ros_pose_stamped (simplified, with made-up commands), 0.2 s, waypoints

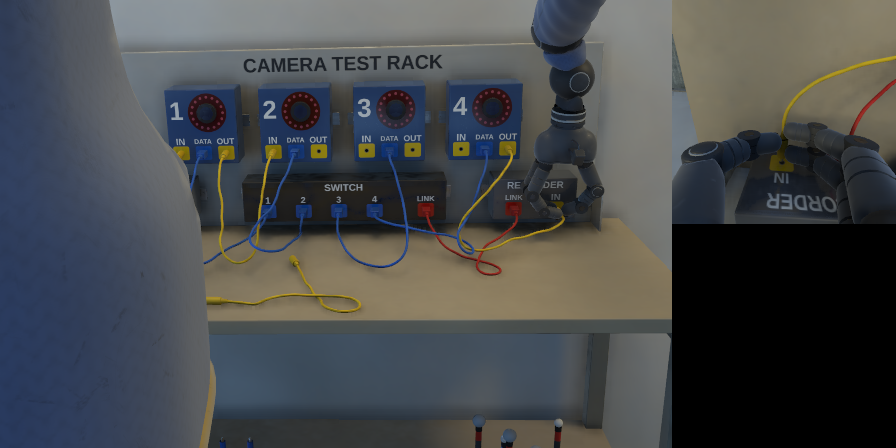R 896 -787 852, 13 -2 -99, 10 99 -1, 2, tips 0 -15 160, 15 9 161, -15 12 162. Camera -501 -284 1294, 95 -5 -30, -6 -100 -3
pose: {position: {x: 0.8963, y: -0.7869, z: 0.8517}, orientation: {x: 0.051, y: 0.997, z: -0.006, w: 0.065}}
gripper: {position: 0.0025}
thumb: {thumb_x: 0.0000, thumb_y: -0.0146, thumb_z: 0.1601}
index: {index_x: 0.0152, index_y: 0.0087, index_z: 0.1607}
middle: {middle_x: -0.0152, middle_y: 0.0120, middle_z: 0.1619}

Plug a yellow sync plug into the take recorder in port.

pose: {position: {x: 0.9000, y: -0.7875, z: 0.8517}, orientation: {x: 0.052, y: 0.997, z: -0.007, w: 0.064}}
gripper: {position: 0.0000}
thumb: {thumb_x: 0.0000, thumb_y: 0.0054, thumb_z: 0.1460}
index: {index_x: 0.0152, index_y: -0.0072, index_z: 0.1507}
middle: {middle_x: -0.0152, middle_y: -0.0069, middle_z: 0.1507}
